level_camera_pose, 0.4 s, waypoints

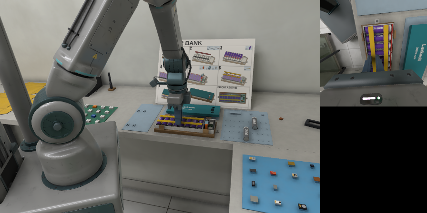R 33 458 771, 0 100 0, 29 0 96, 11. Base. Camera 501, -4 46 89, 100 8 0
R508615443500600500529500596011 B500500500

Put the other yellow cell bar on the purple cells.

R508615443500600500529500596026
